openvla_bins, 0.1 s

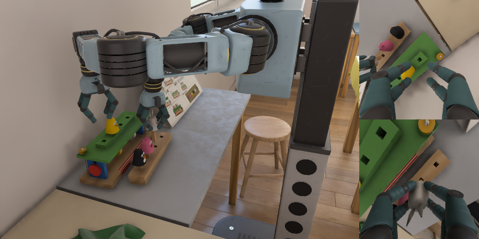R -94 17 1044, -4 87 48, 90 -18 40, 13, tips 21 -12 127, 19 16 130, -19 15 129, -19 -15 129. L -246 -16 920, 3 88 47, -89 24 -39, 31, tips 18 24 131, 19 -23 131, -19 -24 131, -19 24 131. Base. Camera 631, -3 -88 -47

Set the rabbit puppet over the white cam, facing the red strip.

119 115 127 127 130 127 0 128 128 128 128 128 128 128 128 128 128 128 128 128 128 128 128 128 128 71 128 128 128 128 128 128 128 128 128 128 128 128 128 128 128
